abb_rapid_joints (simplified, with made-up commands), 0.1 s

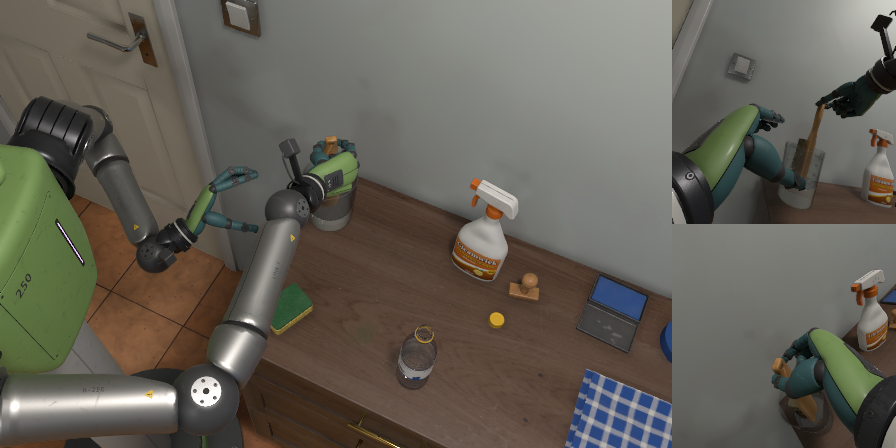R joints 78 -10 -88 74 41 -25 112, 481 389 1099, -28 86 -43, 95 32 1, 9, tips 17 31 124, 16 65 125, 7 45 63, -10 43 56, -22 42 51. L joints -26 42 -38 128 -94 -97 143, 330 322 977, 94 30 -16, 10 -71 -70, 95, tips 15 9 124, 21 -102 126, 4 -102 125, -13 -102 122, -28 -101 104. Camera 595 -401 2049, -7 54 -84, 99 14 1
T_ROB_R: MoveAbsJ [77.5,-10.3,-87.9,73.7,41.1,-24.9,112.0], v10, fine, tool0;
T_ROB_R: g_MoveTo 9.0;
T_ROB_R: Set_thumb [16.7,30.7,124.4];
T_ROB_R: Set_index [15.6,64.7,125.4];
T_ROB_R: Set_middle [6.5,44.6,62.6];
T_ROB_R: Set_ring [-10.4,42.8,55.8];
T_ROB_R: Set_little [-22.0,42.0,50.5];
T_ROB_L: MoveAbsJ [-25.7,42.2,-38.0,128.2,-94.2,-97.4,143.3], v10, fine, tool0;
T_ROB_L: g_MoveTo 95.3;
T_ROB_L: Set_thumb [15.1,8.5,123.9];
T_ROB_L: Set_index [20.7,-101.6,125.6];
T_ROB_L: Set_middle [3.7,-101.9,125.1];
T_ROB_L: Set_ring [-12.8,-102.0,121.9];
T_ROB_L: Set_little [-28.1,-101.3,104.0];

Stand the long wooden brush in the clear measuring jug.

T_ROB_R: MoveAbsJ [72.9,-10.3,-87.8,72.3,37.1,-22.9,111.3], v200, fine, tool0;
T_ROB_R: g_MoveTo 0.0;
T_ROB_R: Set_thumb [18.4,51.6,117.3];
T_ROB_R: Set_index [18.7,45.1,118.5];
T_ROB_R: Set_middle [6.5,44.2,63.0];
T_ROB_R: Set_ring [-10.2,42.5,56.0];
T_ROB_R: Set_little [-21.3,41.6,50.8];
T_ROB_L: g_MoveTo 95.2;
T_ROB_L: Set_thumb [15.1,8.4,123.9];
T_ROB_L: Set_index [20.6,-101.6,125.7];
T_ROB_L: Set_middle [3.7,-102.3,125.1];
T_ROB_L: Set_ring [-12.8,-102.1,121.1];
T_ROB_L: Set_little [-28.3,-101.1,104.0];
